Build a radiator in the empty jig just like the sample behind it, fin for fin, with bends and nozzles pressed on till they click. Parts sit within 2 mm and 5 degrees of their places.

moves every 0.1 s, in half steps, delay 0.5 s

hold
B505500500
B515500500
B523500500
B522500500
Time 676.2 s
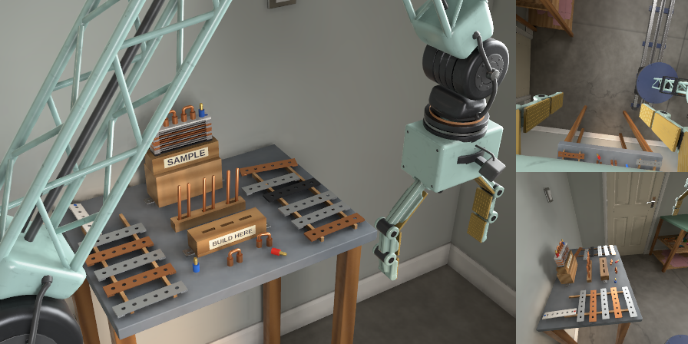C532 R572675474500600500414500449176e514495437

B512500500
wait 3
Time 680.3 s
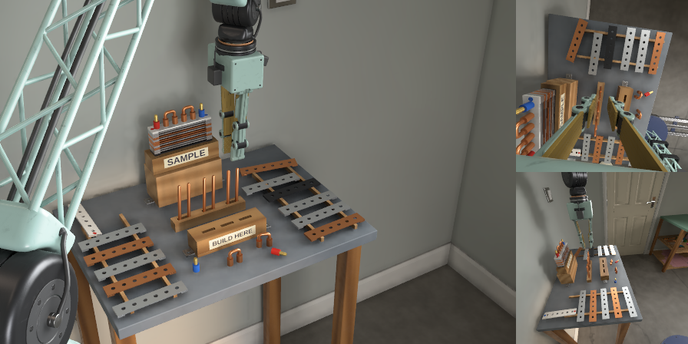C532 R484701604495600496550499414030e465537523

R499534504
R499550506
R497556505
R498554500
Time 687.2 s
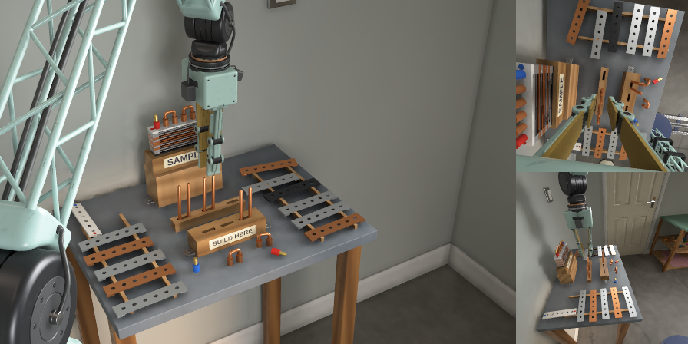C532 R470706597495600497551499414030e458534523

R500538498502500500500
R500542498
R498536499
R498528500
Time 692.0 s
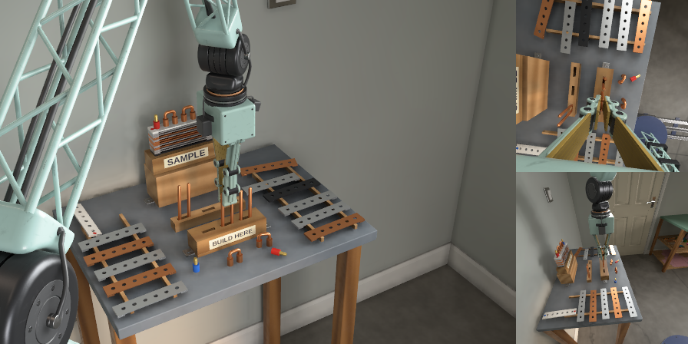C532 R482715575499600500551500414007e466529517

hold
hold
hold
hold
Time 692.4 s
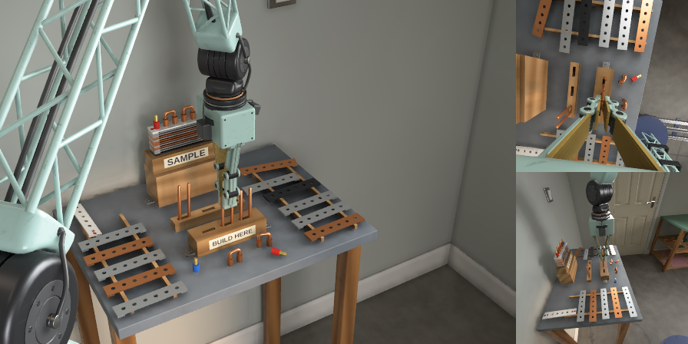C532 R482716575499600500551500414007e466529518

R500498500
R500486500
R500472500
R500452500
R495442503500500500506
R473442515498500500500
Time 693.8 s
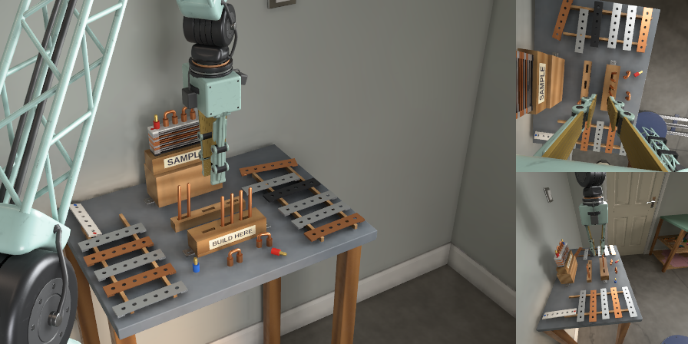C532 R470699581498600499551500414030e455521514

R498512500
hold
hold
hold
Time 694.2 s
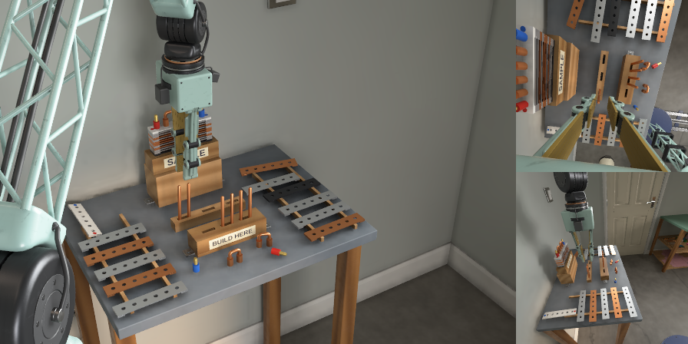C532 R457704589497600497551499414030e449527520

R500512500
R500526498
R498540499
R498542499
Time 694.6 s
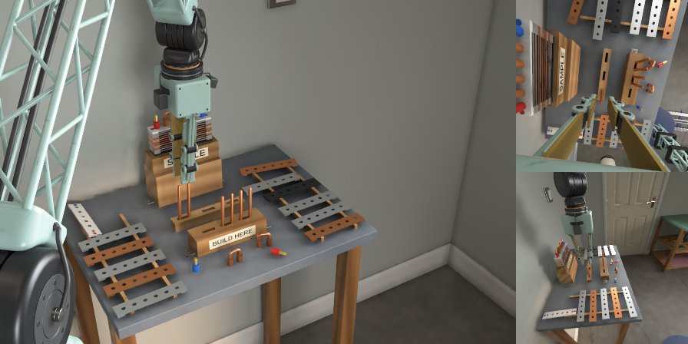C532 R456706589495600497551500414030e450528520

R498538500
R500528500
R500516500
R500510498
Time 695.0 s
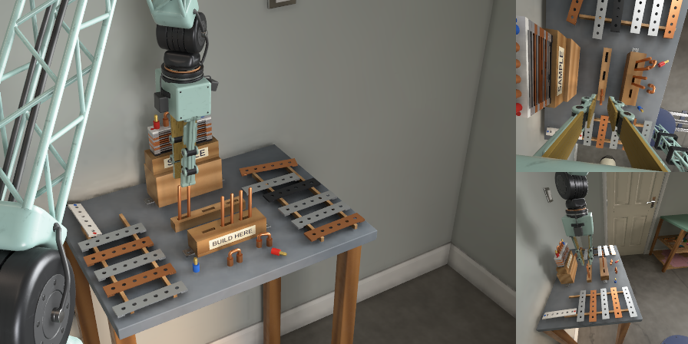C532 R456710588495600497551500414030e450531522

hold
hold
hold
R500500500500498500470
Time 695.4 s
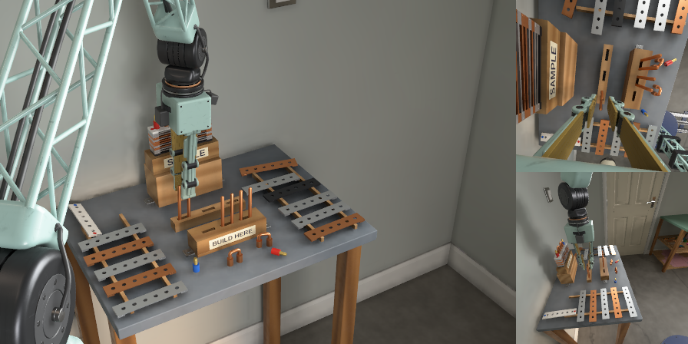C532 R456717588495600497551500414030e450535525

hold
hold
hold
hold
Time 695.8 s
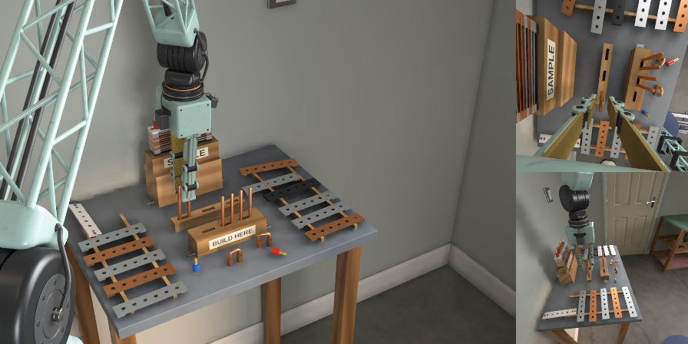C532 R456718588495600498551500414030e450535525

hold
R500496500
R500482500
R500466500
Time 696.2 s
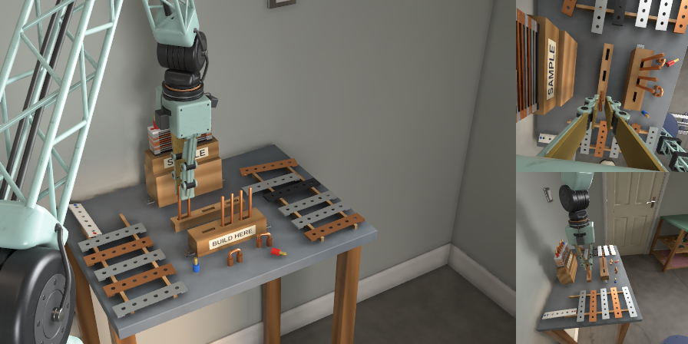C532 R456718588495600498551500414008e450535526

R501450498
R506440492500500500500
R525442467500502498500
R546454442501502498500
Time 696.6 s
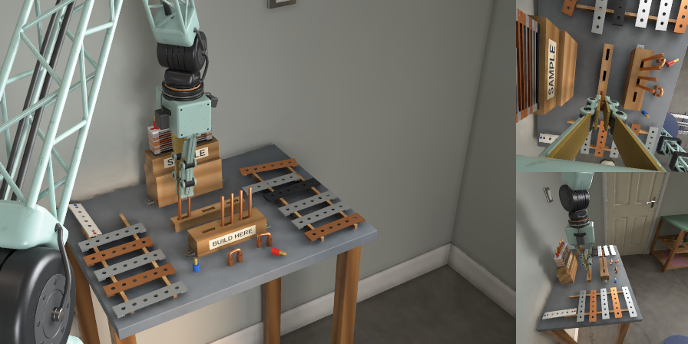C532 R456717588495600498551501414007e450534525

R558468426501500498500
R560480424499500496500
R544502442497500495500
R526518465
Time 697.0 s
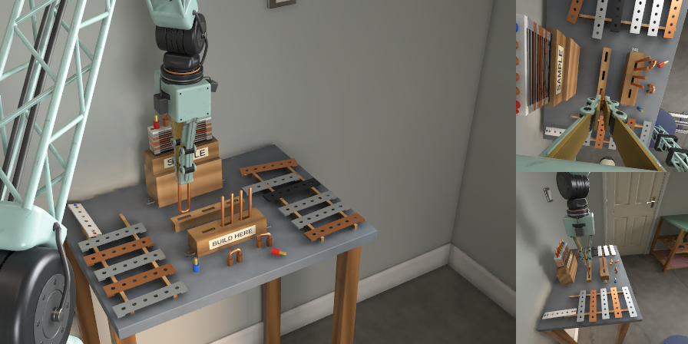C532 R458705585496600499551501414007e450525518

R511520487
R503512497
hold
R500502500
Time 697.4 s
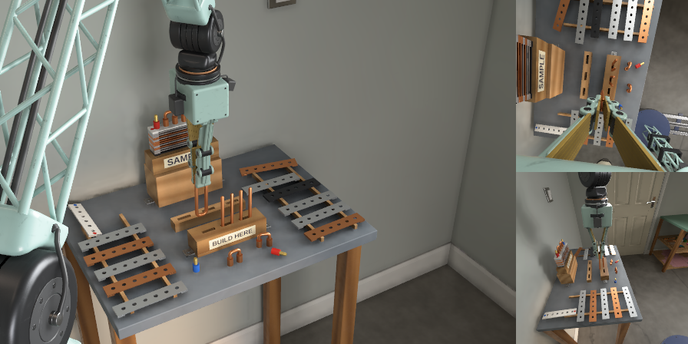C532 R470701570497600502551503414007e458516508

hold
hold
R499508502
R499518502
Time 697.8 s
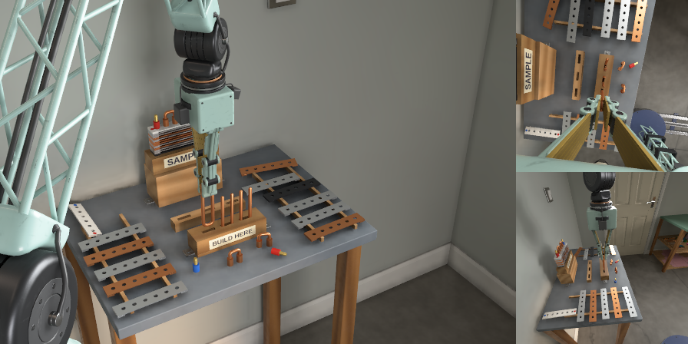C532 R471703568499600499551500414007e458518510

R500526502
R500528500
R500534500
R500538498
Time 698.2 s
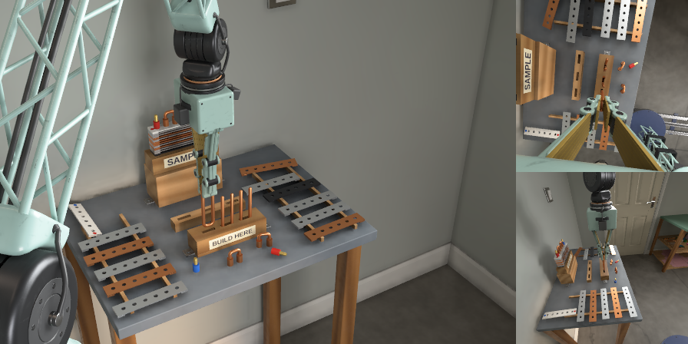C532 R471704568499600500551500414007e458518510

R500534500
R500526500
hold
R500504500
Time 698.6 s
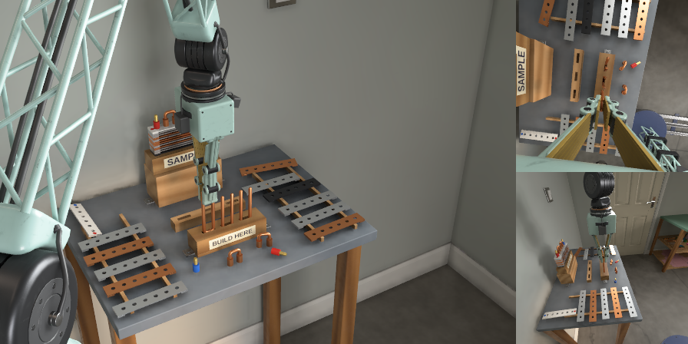C532 R471710569499600499551500414007e459523514

R500500498501500498500
hold
hold
R502500500498500500517
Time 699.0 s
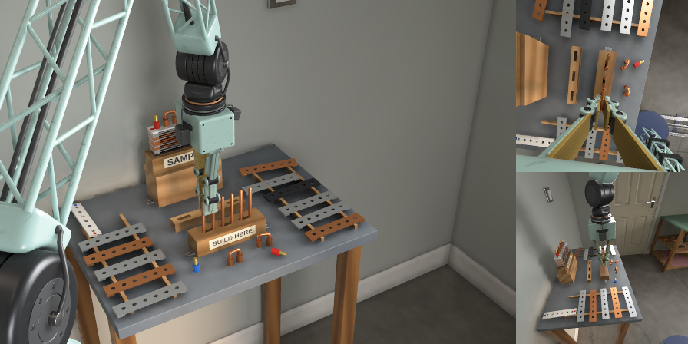C532 R471716569498600499551500414007e460526517

hold
hold
hold
R500498502
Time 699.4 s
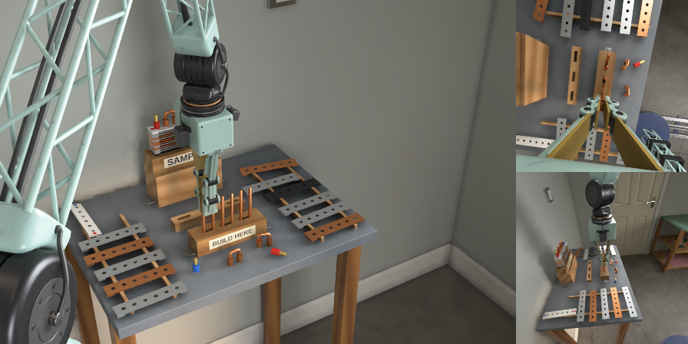C532 R471716569499600500551500414007e460526517

R500486502
R500470502
R500450502
R504440509
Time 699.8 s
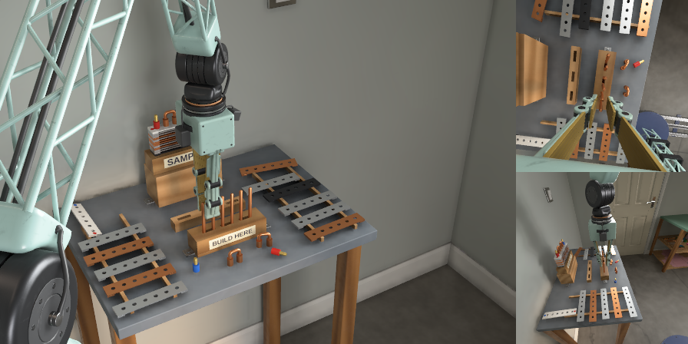C532 R471716568499600499551500414024e460526517

R519450535
R535470561
R547498577
R554516580500500500513
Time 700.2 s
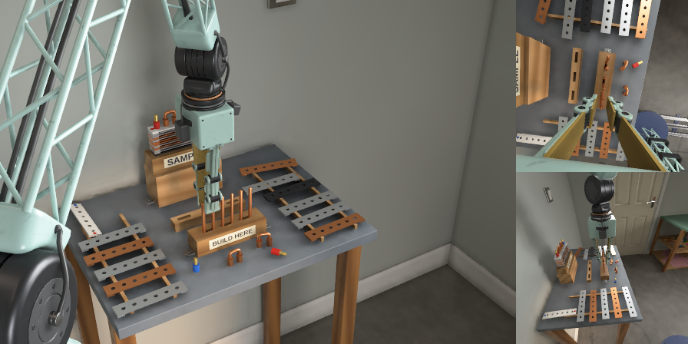C532 R471710569499600500551500414024e459522513

R559528581
R562534578
R563540575
R565544573
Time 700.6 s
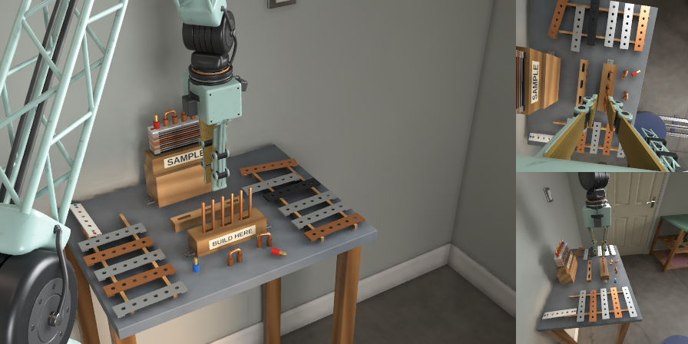C532 R478702580499600499551500414024e461523513

R566546568505498497500
R567546564
R570548561
R570552559
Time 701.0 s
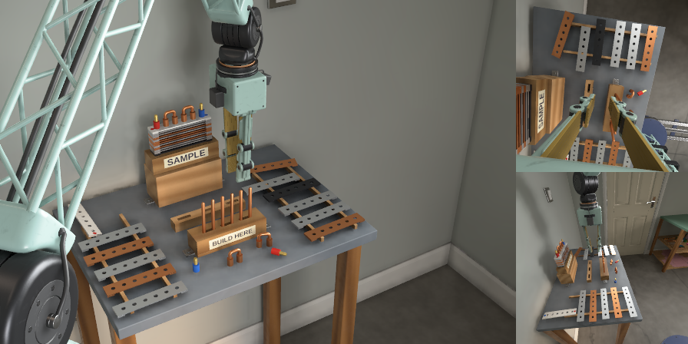C532 R491709597498600498551499414037e469537522

R568552553
R562552545
R542544531
R525536517
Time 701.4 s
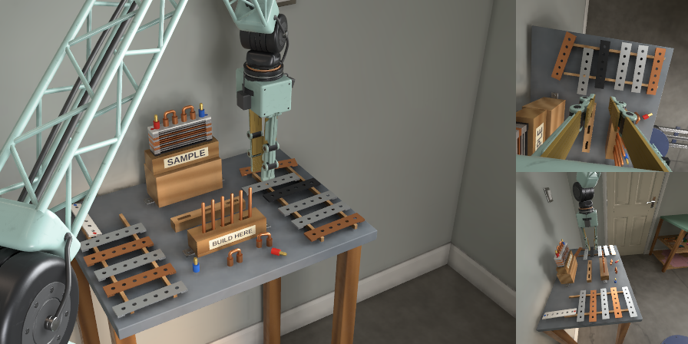C532 R505718611499600498551499414037e478554530

R510522506
R504516501
hold
hold
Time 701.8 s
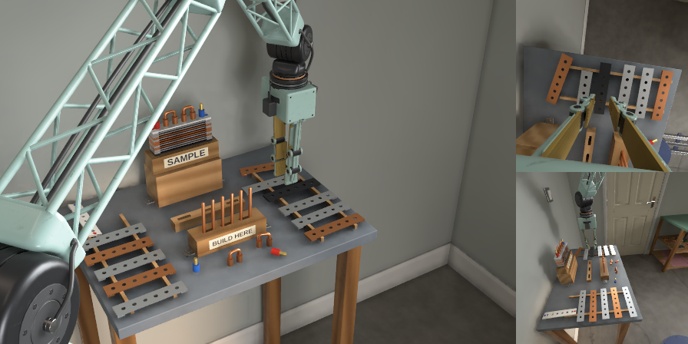C532 R518728620498600498552499414037e485571535

hold
R493502498
R490508494
R491518496
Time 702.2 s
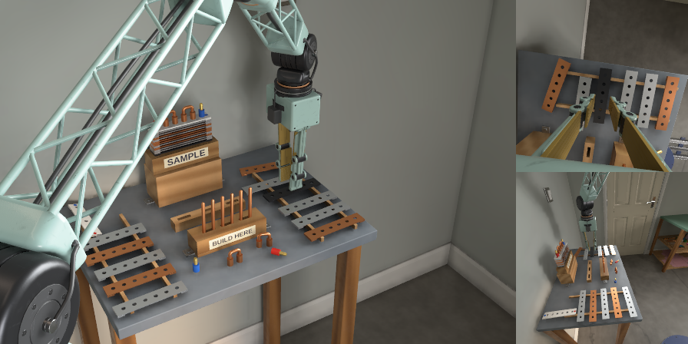C532 R519732621499600499551500414037e486573536

R495526497
R500522498
R500512500
hold
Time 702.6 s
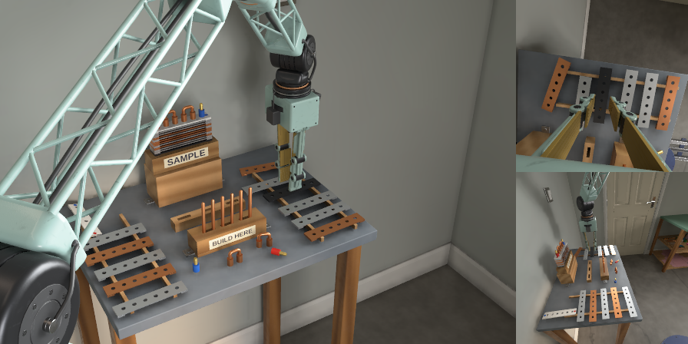C532 R518732621500600500551500414037e485573536

hold
R500500500502500500485
hold
hold
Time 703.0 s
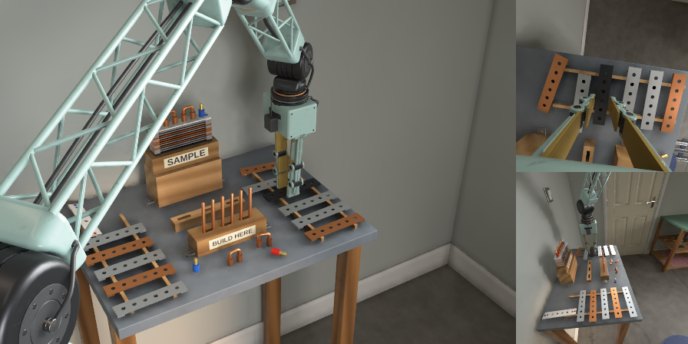C532 R517736620500600500551500414037e485575537

hold
R500498500
R500484500
R499468496
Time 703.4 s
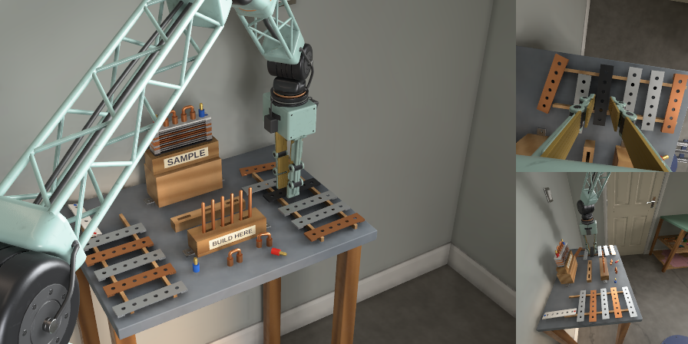C532 R517737620500600501551501414032e485575537

R490442486
R477426473
R465422457
R456428447
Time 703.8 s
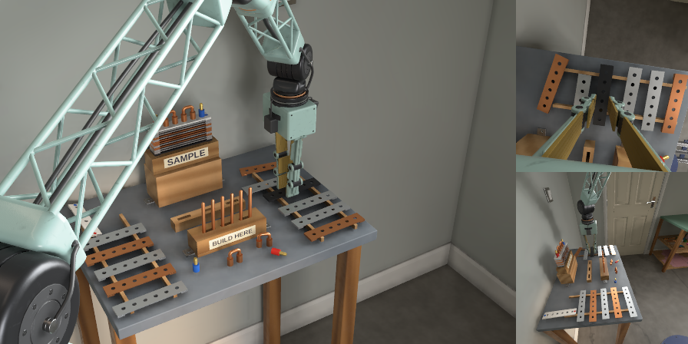C532 R517736620500600501551501414031e485574536

R449438440494500501500
R445442435
R445448433
R444450431
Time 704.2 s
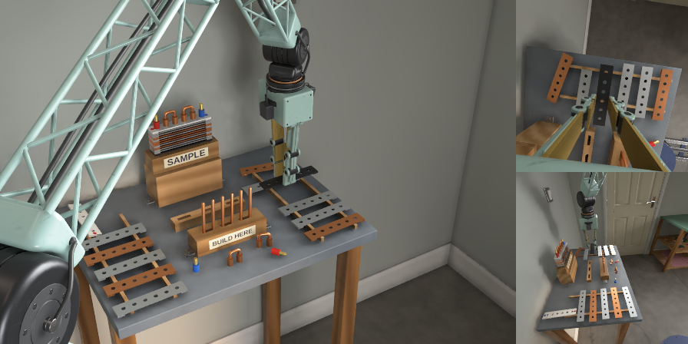C532 R513721615501600503551502414031e482558531

R442454430
R439460428
R437466427
R439474426
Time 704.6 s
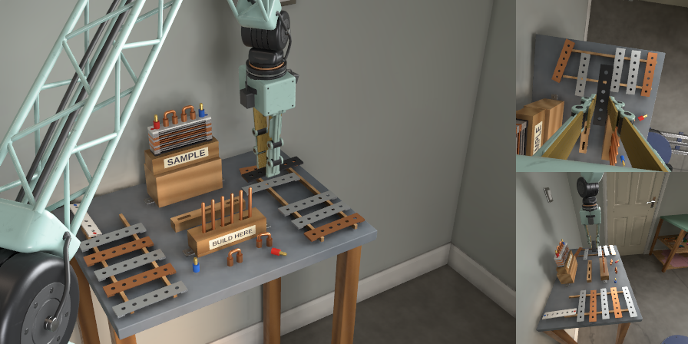C532 R502709601501600503551502414031e474539522

R442496430
R449518440
R468532462
R488532484497502503500
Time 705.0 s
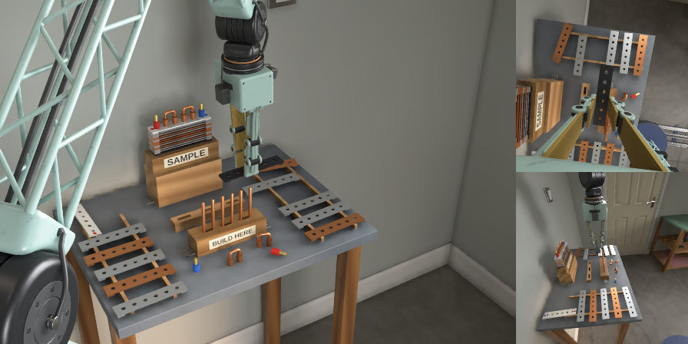C532 R489700586501600503551502414031e466523512

R497524497
R500516500
hold
hold
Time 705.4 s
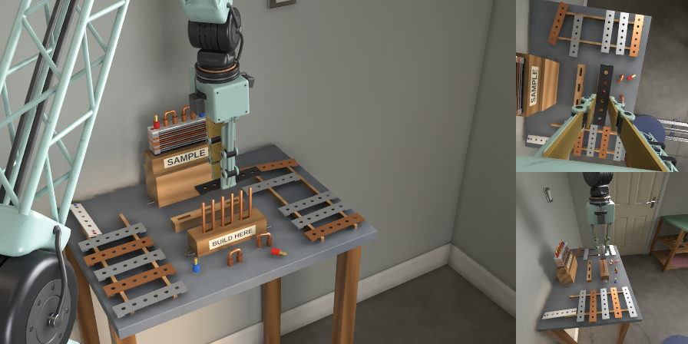C532 R479702573501600502551501414031e461518509

hold
R498508500
R498520500502500500500
R500528500
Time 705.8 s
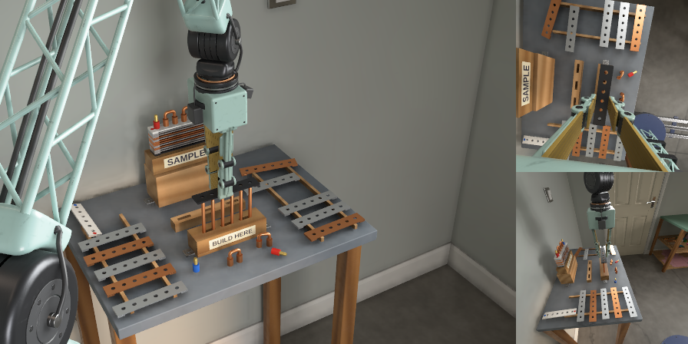C532 R479705573500600500551500414031e462521512

R500532500
R500544500
R500556500
R500564500
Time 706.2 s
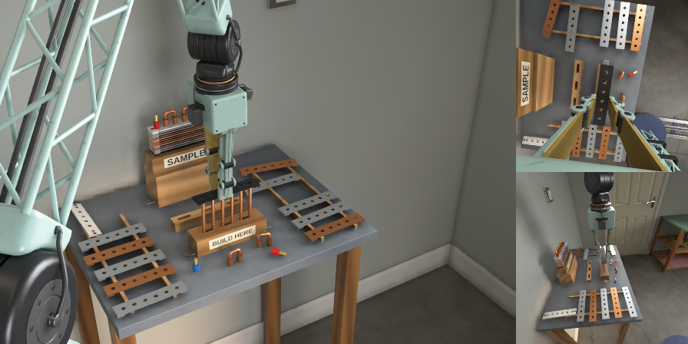C532 R478707573500600501551501414031e462522512

R500564500
R500548500
R500528500
R500512498
